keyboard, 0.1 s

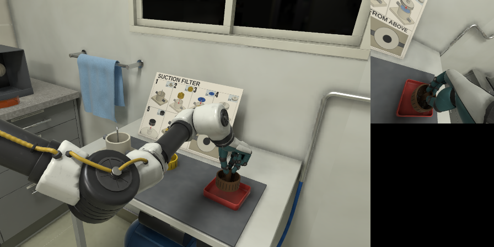R 150 456 663, -1 100 0, 82 1 58, 6, tips 15 37 124, 25 58 126, 7 58 125, -10 43 56, -22 41 51. Base. Camera 568, 2 42 91, 100 -4 0

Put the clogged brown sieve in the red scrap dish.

> x6
